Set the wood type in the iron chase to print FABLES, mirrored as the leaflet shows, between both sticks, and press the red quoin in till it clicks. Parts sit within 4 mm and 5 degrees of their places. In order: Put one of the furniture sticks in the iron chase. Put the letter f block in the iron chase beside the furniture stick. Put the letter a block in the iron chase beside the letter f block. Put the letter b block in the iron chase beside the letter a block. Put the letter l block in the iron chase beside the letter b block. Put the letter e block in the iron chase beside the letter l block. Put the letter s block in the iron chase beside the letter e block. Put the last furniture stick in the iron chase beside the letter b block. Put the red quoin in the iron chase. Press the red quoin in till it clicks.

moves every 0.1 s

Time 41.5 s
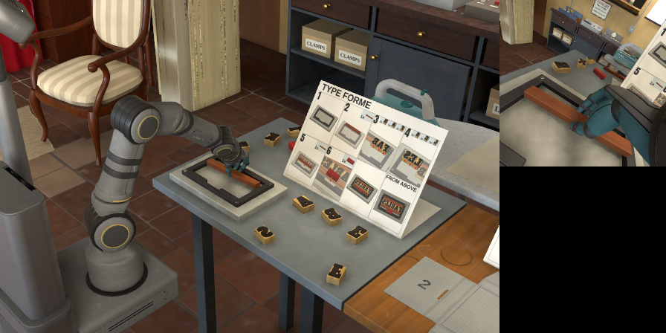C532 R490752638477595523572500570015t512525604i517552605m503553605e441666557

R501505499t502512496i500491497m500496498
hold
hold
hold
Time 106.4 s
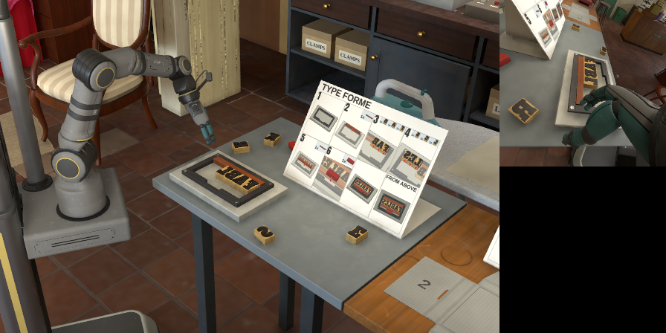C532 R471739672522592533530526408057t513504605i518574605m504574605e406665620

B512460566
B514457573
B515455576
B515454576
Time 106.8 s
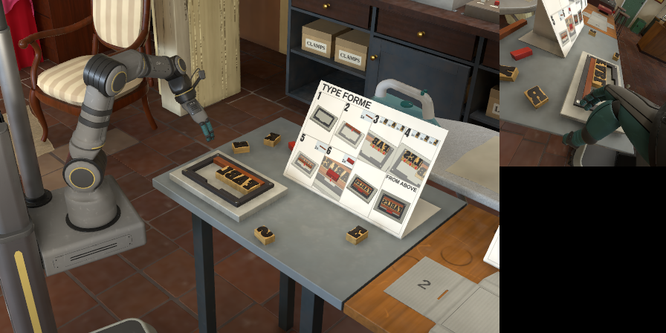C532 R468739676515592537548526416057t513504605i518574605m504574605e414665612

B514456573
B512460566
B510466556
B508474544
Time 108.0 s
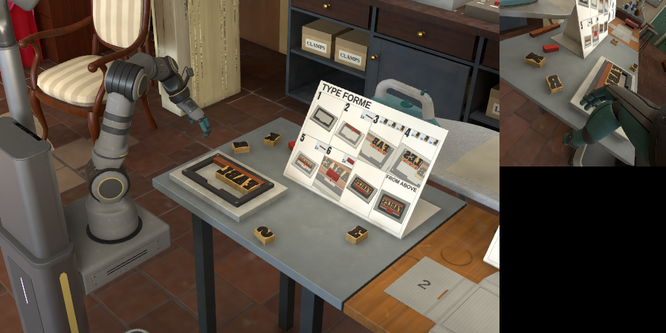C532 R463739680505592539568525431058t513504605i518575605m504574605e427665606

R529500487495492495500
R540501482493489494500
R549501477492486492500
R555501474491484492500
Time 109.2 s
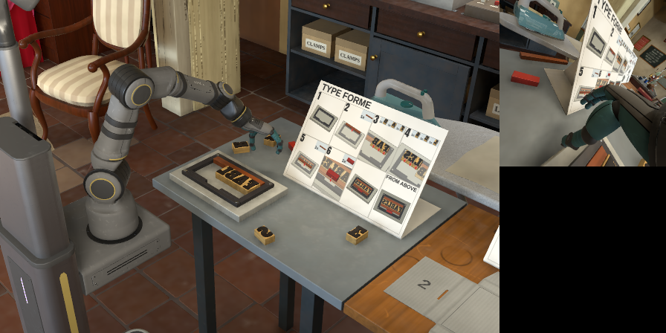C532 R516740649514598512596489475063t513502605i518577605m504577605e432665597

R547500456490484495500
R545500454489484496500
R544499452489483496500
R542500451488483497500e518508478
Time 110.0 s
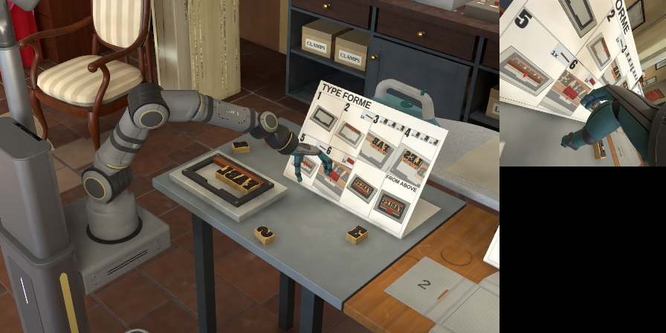C532 R547740613522597491595481523063t513502605i518577605m504577605e444672581

R534501445485480499500
R532502445484479500500
R530504444483479501500
R528507446483479501500
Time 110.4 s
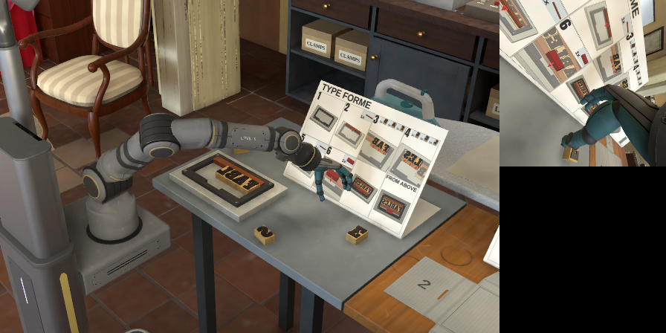C532 R559741593526594478586488550063t513502605i518577605m504577605e452684566

R523511453485482501500
R518513463488485501500
R512512476492490501500
R507509488495494500500
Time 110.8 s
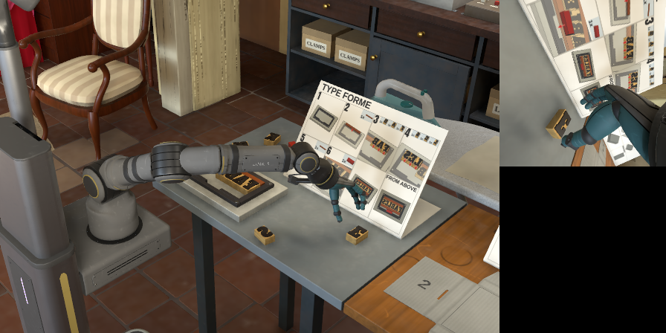C532 R566745578529591469575499567063t513502605i518577605m504577605e458696559

R503505496
hold
hold
hold
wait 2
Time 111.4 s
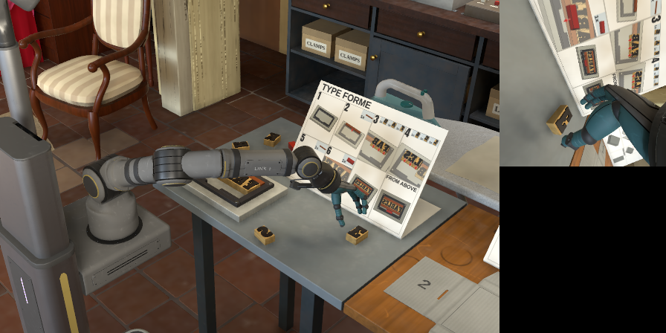C532 R567746576530590468573500568063t513502605i518577605m504577605e459697559

R499499501
hold
hold
R500500501
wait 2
R502505501
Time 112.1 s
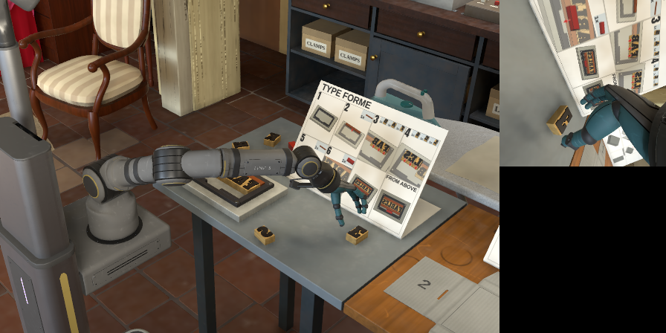C532 R567746577530590468573500568063t513502605i518577605m504577605e458697559

R504511502e505508499
R506519501e508513499
R508523500
R508524497
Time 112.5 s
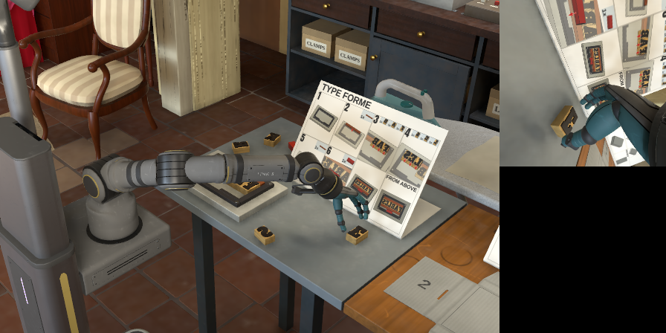C532 R569752577530590468573500568063t513502605i518577605m504577605e461701559

R507521496
R505515496499500500500
R503510498
hold
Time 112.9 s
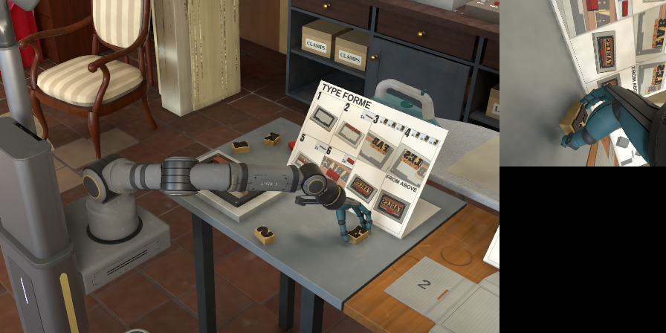C532 R571758575530590468573500568063t513502605i518577605m504577605e463705559

R500502500500500500500
hold
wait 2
Rt500504500i500495500m500495500
hold
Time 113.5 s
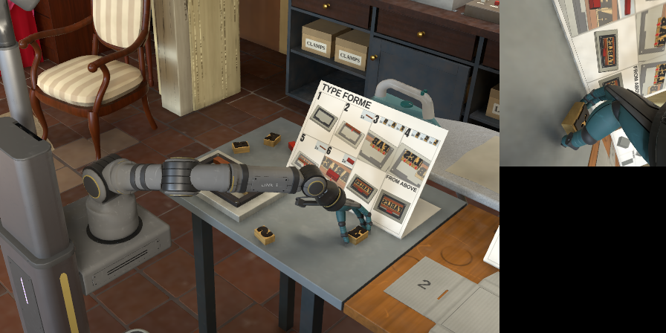C532 R571759575530590468573500568061t513502605i518576605m504577605e463705559

Rt500504500m500495500
Rt500504500i500495500m500495500
Rt500504500i500495500m500495500
Ri500495500m500495500
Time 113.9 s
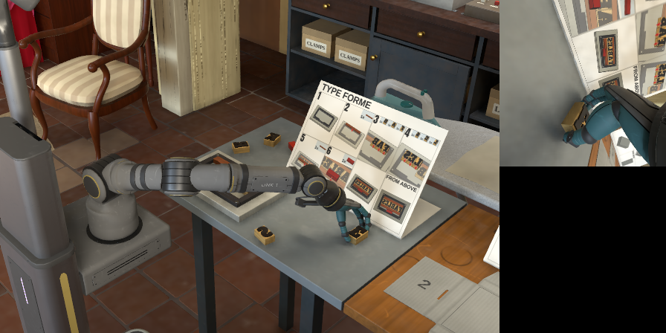C532 R571759575530590468573500568050t513507605i518570605m504570606e463705559

Rt500504500i500495500m500495500
Rt500499500i500499500m500499500
Rt500505500i500497500m500499500
Rt500512499i500494499m500498499
Rt500515499i500492499m500496499
hold
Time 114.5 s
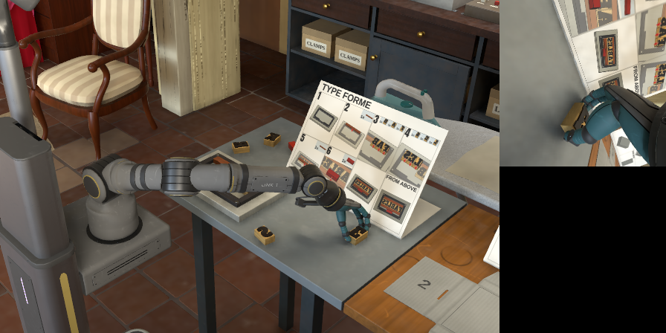C532 R571759575530590468573500568046t513509605i518567605m504568605e463705559

R500497501t501515498i499490499m500493499
R500492501
R499485502501502500500
R497478505503506500500m500494499
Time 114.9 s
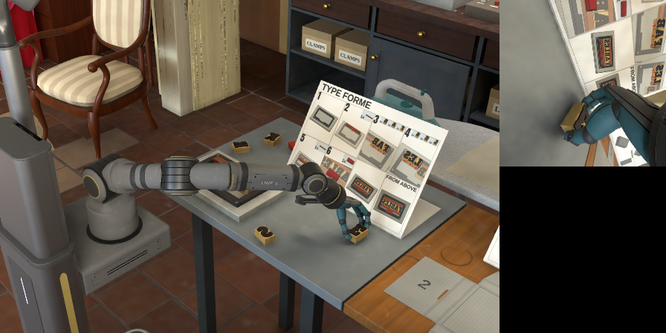C532 R571756575530590468574500568045t513509605i517567605m503567605e462704560

R494474510506512499500
R491471515510519498500
R488473519512524498500
R485475522514528498500
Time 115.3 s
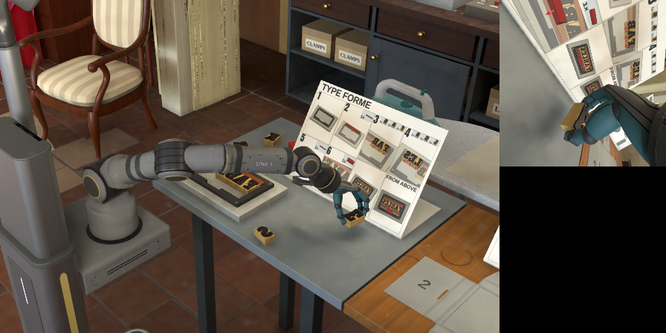C532 R568747580525593472586492551045t513509605i517566605m503567605e459693563

R484480524514531499500e485463529
R482483525514532499500e486468532
R482488526513533500500e488474534
R480492526513533500500e490479533
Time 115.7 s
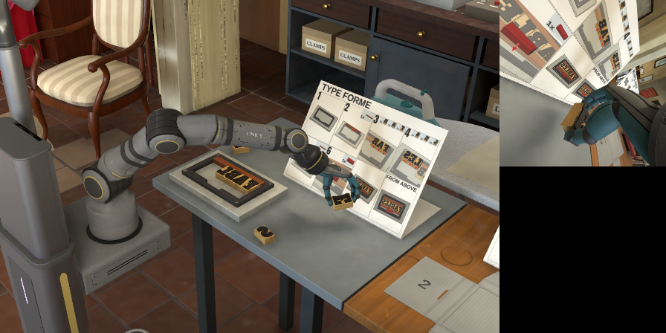C532 R561741589517597480598485512045t513509605i517566605m503567605e453681574

R479496528512534501500e493484531
R477498528511534502500e495489527
R475499528510534503500e497494525
R473499528510534503500e499497522
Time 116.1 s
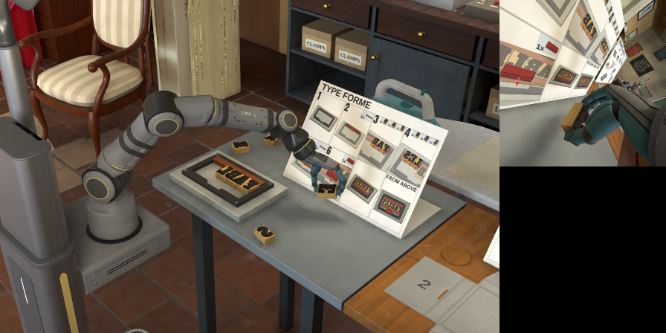C532 R553740599508599489594488469045t513509605i517566605m503567605e451676585

R471500529509534504500
R469499530508534505500
R467500530507534506500
R464500530507534507500
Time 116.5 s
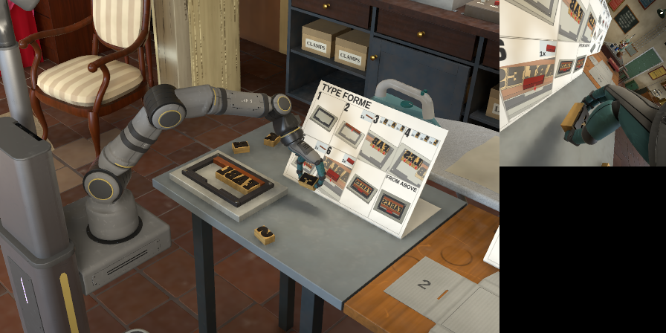C532 R541740610501600498573498431045t513509605i517566605m503567605e451676592

R462500529506534508500
R460500529506534509500
R457501529505534510500
R455501528504534511500e506507511
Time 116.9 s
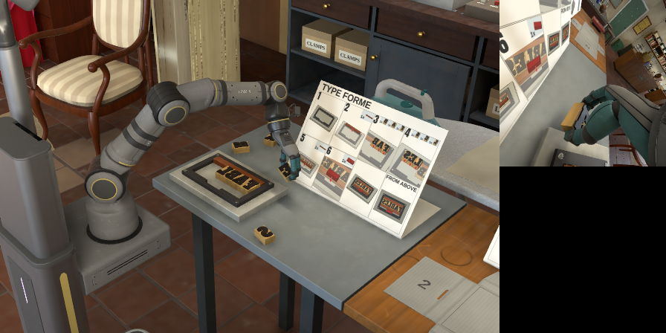C532 R526740621493599507537509408045t513509605i517567605m503567605e453677599

R453501527504533512500
R452501525503533512500
R450501524502533513500
R449502523502533514500
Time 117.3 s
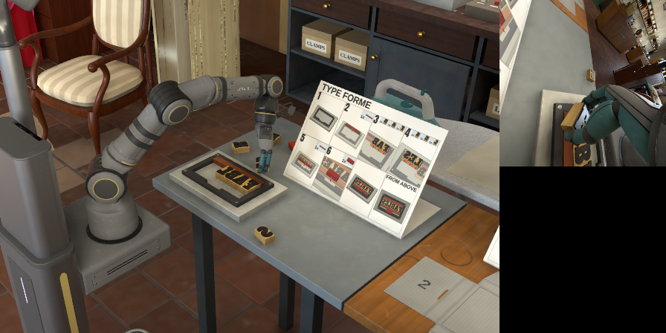C532 R509740630484598515494515401045t513509605i517567605m503567605e453678602

R448502522501533515500
R447503520501533516500
R448503518500531516500e497496495
R451504516500530516500
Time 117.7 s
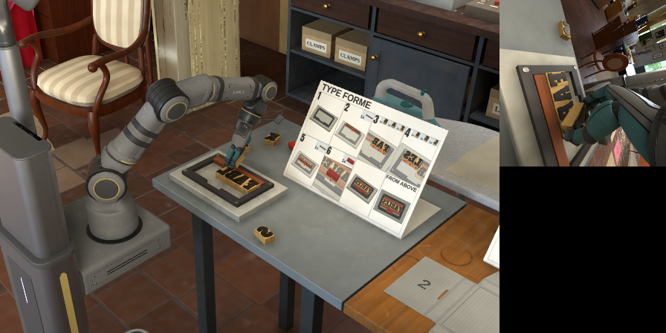C532 R489741638476594524453510412045t513509605i517567605m503567605e451677602

R457506513499526514500
R467510510499520511500
R478511506500513508500
R489512503501507505500
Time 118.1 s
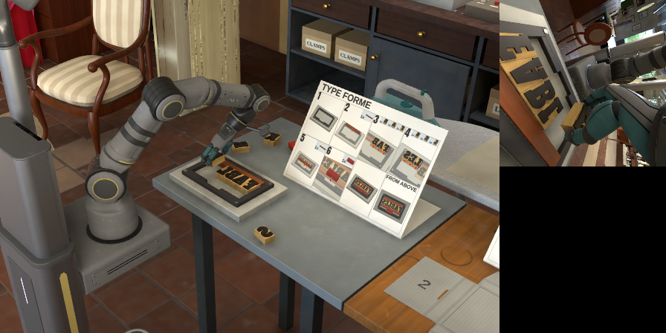C532 R476744642470591530431501428045t513509605i517566605m503567605e450675601

R496509501
hold
hold
hold
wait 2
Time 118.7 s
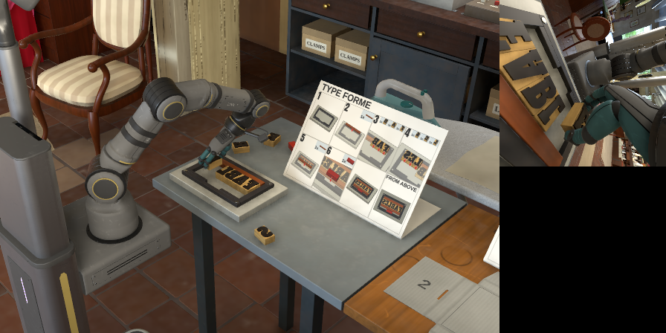C532 R475746642469590531429500430045t513509605i517566605m503567605e450676600

hold
hold
Rt500515499i501491499
R500500499
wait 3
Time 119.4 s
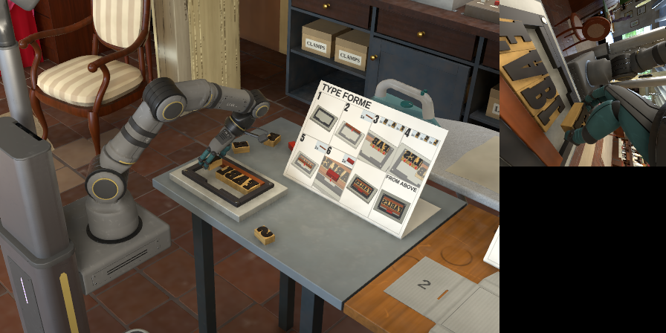C532 R475746642469590531429500430045t513509605i518566605m503567605e450676600

R502505500499501500500
R503510500499502499500
R503516500
R501517500
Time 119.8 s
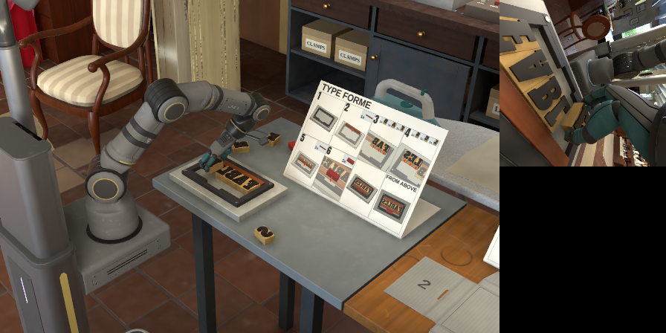C532 R476749642470590531428500431045t512509605i518566605m503567605e451677601

R501514499
R502509498
hold
hold
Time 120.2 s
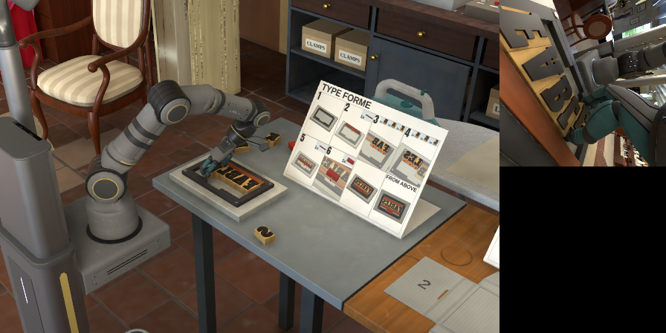C532 R476753641470590531428500431045t512509605i518566605m503567605e453678601

hold
R500499500499500499500t501511499i499493499m500496499
R500499500498500498500t500504500i500498500m500499500
R500499500497500497500t500499500i500501500m500501500
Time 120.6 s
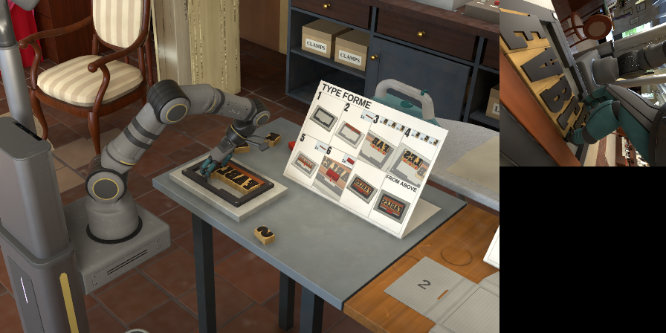C532 R476753641472591530428500431047t512508605i518567606m503567606e452677601

R500498500498500497500t500499500i500501500m500501500
R499497500501500493500t500498500i500502500m500502500
R499495499505500489500t500498500i500502500m500503500e477483498
R498493498508500484500t500496500i500506500m500506500e467478495
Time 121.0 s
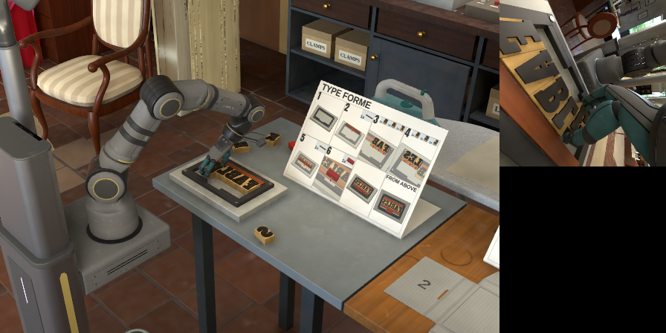C532 R476752641481593532428509431052t512506605i518569606m503570606e448674601

R498492498509500483500t500497500e464478493
R502494502507500487500t500499500
R507496507504500492500
R510499510
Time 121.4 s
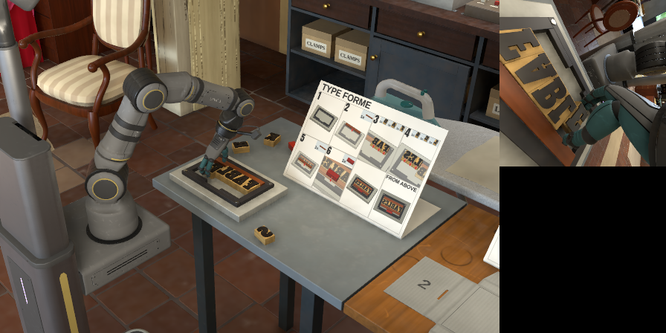C532 R477750643495592539431525432058t512504605i518574606m503574606e439669599

R510500510
R507500506
hold
Rm500499500
Ri499498500
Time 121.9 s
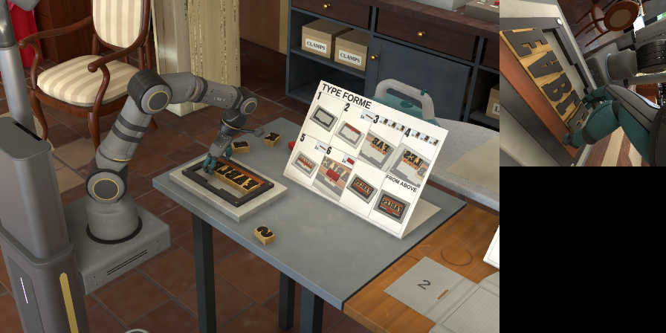C532 R479750645496592539431526432059t512504605i518575605m503575606e442670600

hold
Rt500497500i499501500m500501500
R499497499i500502500
R498493498m500502499
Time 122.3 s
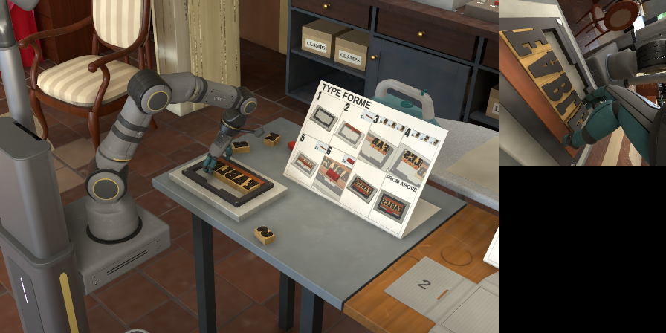C532 R479750645496592539431526433061t512502605i517576605m503576606e441670600

R498489497
R502487497500499499500m500501500
R510484495500496496500
R519482491499492493500
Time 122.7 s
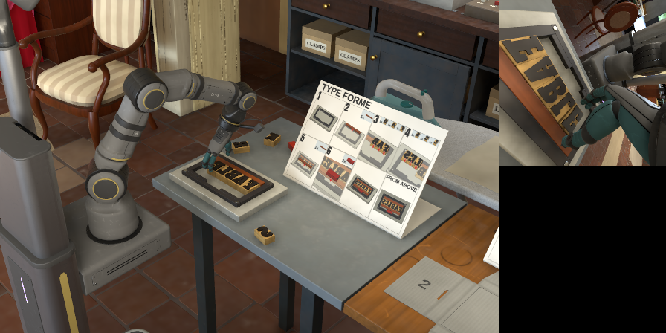C532 R480746644497592539432527431063t512501605i517577605m503577605e439669600

R531483483498488487500
R540487476497484483500
R546492469494481479500
R548495464491479477500
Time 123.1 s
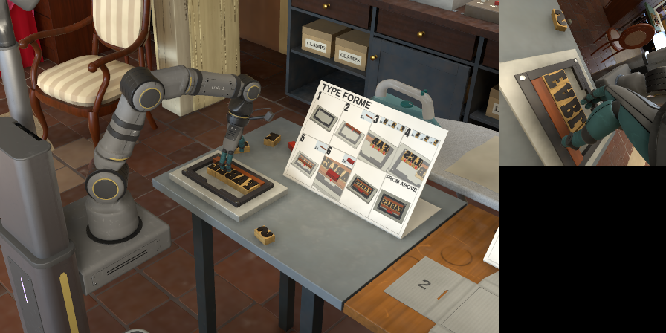C532 R493741636507593536452535420063t512501605i517577605m503577605e437668599

R546497460488478476500
R542498456485478477500
R535499453482479479500
R529500451479479482500
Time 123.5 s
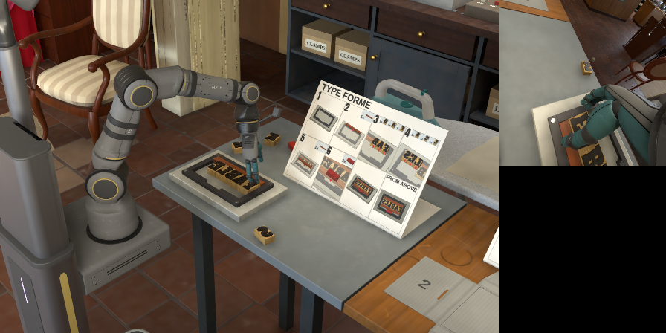C532 R509740620525594525486529405063t512501605i517577605m503577605e433666598

R522500449476479485500
R516500450474479489500
R510501451474479495500
R505501454474480501500
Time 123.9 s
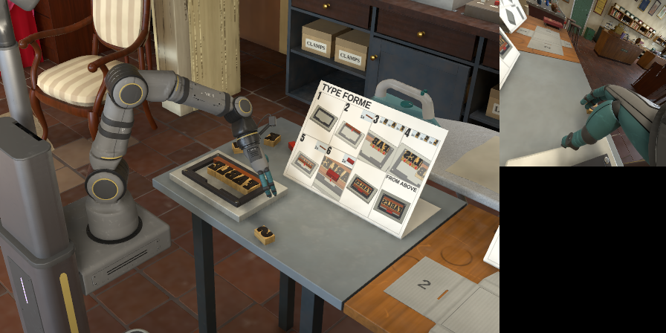C532 R516740601535594504514499401063t512501605i517577605m503577605e428664596

R502502459477482509500
R500503465481484516500
R499504471486487524500
R499504476490489529500e516505492
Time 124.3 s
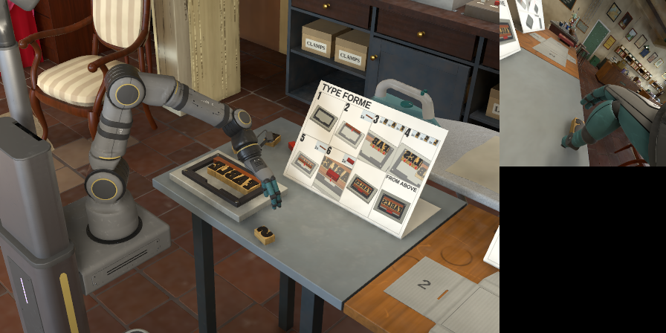C532 R516741587519597486537480409063t512501605i517577605m503577605e429664595

R499504480494491532500
R500506483497493532500
R500507487499494529500
R500509491499496523500
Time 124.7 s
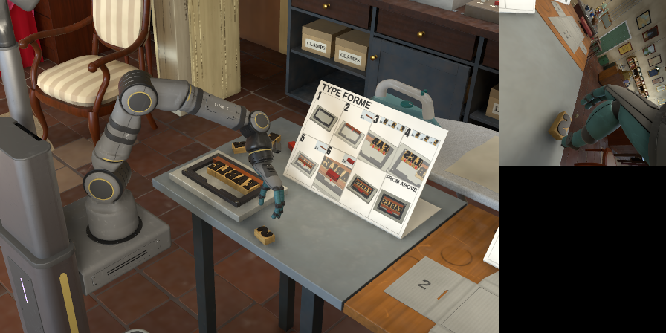C532 R514743580482596481552493415063t512501605i517577605m503577605e437668592

R500509494499497515500
R500508497500498508500
R500505499500499504500
hold
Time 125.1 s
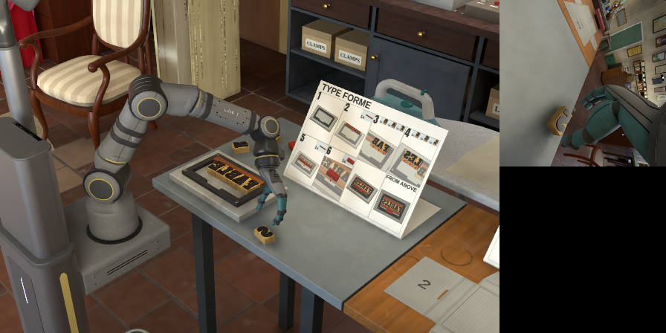C532 R514746578469593480555500416063t512501605i517577605m503577605e442670591

hold
hold
R501505499
R501511497
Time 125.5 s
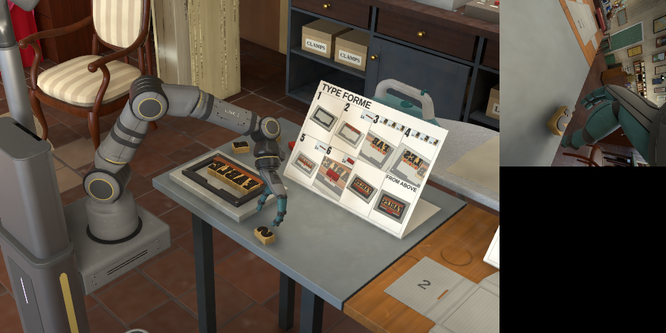C532 R514747578468593479555500416063t512501605i517577605m503577605e442670591

R500519495
R499524494
R497524494500500499500
R496522495
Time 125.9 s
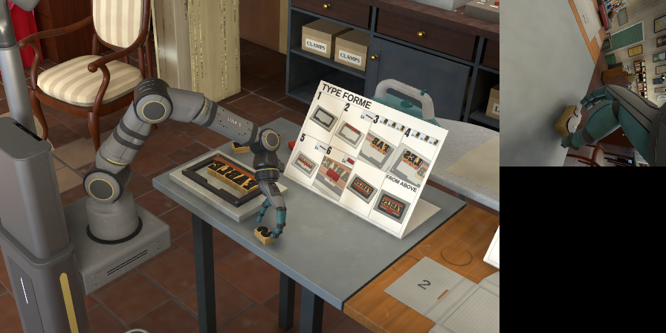C532 R513755576469593479554500416063t512501605i517577605m503577605e445672591

R496516497
R497510498
R499504499
hold
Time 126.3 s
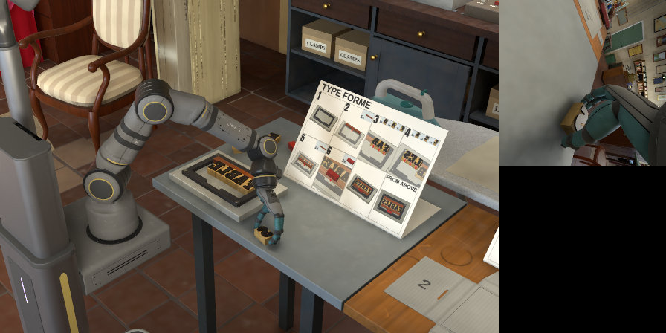C532 R512758575469593479555500416063t512501605i517577605m503577605e446672591

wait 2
Rt500503500i500495500m500495500
hold
Ri500495500m500495500
Rt500503500i500495500m500495500
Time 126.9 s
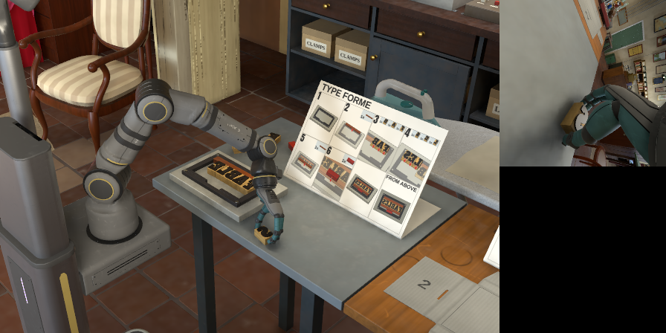C532 R512758575469593479555500416056t512504605i517572605m503573605e446672591

Rt500503500i500495500m500495500
Rt500503500i500495500m500495500
Rt500503500i500495500m500495500
Rt500503500i500495500m500495500
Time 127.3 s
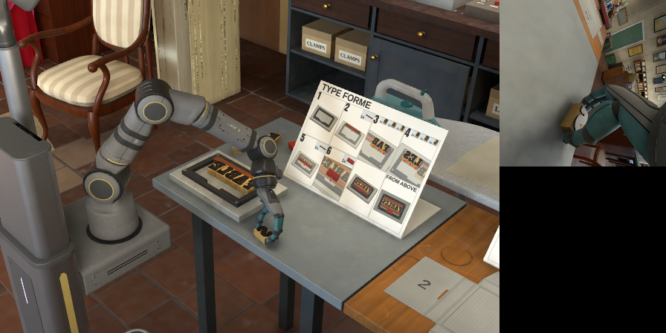C532 R512758575469593479555500416048t513506605i517567605m503567605e446672591

Rt500499500i500499500m500499500
Rt500505500i500497500m500499500
Rt501512499i500495499m500498499
Rt501515499i500492499m500496499
R501497500
R501493501t500514499i500490499m500493499
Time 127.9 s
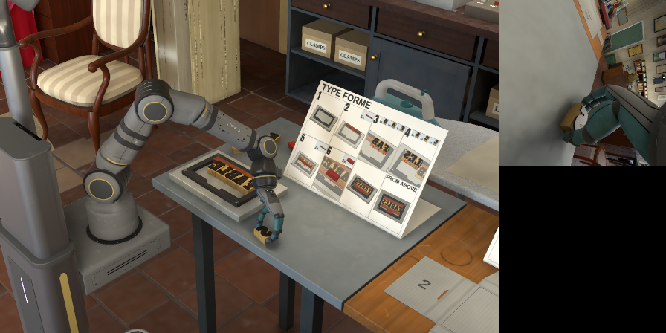C532 R512758575469593479555500416046t513508605i517566605m503566605e446672591

R501485504500502500500
R501476509500505499500
R502469518500510498500
R503465528501516497500
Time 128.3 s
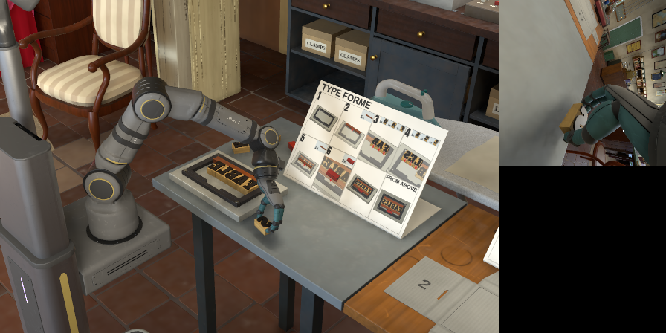C532 R513751578469593481550499413045t513507605i518565606m503565606e444671592

R503468539501521497500
R502474548501525497500
R498483554501527497500
R493491558501527497500e521516516
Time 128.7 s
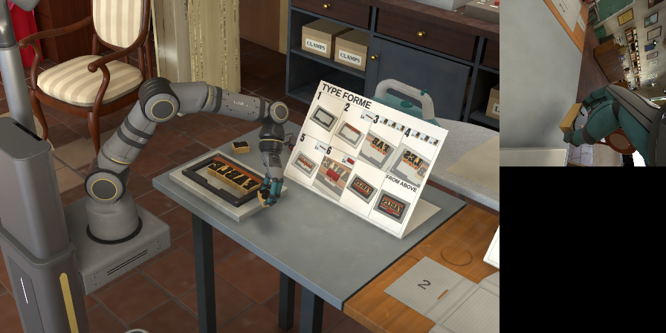C532 R513741594470595492522499403045t513507605i518565606m503565606e448674597

R486496558501527498500
R481499557501527499500
R475500555502526500500
R469500553502525501500
